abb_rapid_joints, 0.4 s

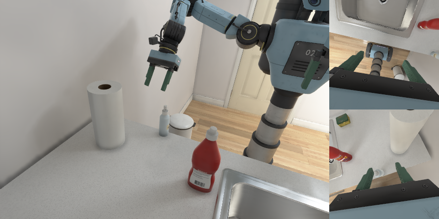R joints 24 112 -36 119 84 -42 35, 395 -508 211, 56 -7 -83, -13 -99 0, 62. L joints 112 10 -88 83 111 -98 75, 422 -11 328, 0 0 -100, 0 -100 0, 110. Torso joints 376. Camera 982 -241 506, -79 -30 -53, -39 92 6
T_ROB_R: MoveAbsJ [24.3,112.2,-36.2,119.5,83.7,-41.5,34.8], vmax, fine, tool0;
T_ROB_R: g_MoveTo 62.3;
T_ROB_L: MoveAbsJ [111.9,9.9,-88.3,83.1,111.0,-97.7,75.0], vmax, fine, tool0;
T_ROB_L: g_MoveTo 110.0;
Set_torso [375.9];

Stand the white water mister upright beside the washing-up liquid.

T_ROB_R: MoveAbsJ [26.7,114.1,-51.9,128.2,69.8,-24.4,35.5], vmax, fine, tool0;
